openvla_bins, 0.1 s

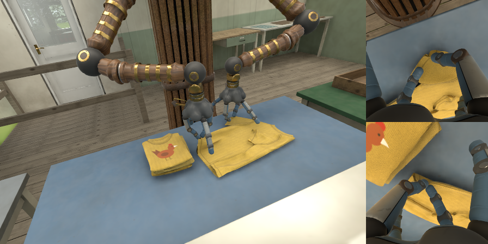R 76 57 832, 12 84 54, 94 -26 20, 0, tips 0 -9 180, 116 0 177, 0 9 179, -116 0 177. L 270 -31 1036, 11 84 54, 67 -46 58, 32, tips 0 26 179, 146 0 157, 0 -26 179, -146 0 158. Base. Camera 586, -11 -84 -54

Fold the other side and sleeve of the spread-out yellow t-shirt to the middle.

128 128 128 128 128 128 0 128 128 128 128 128 128 128 128 128 128 128 128 128 130 129 128 129 129 42 128 128 128 128 128 128 128 128 128 128 128 128 128 128 128
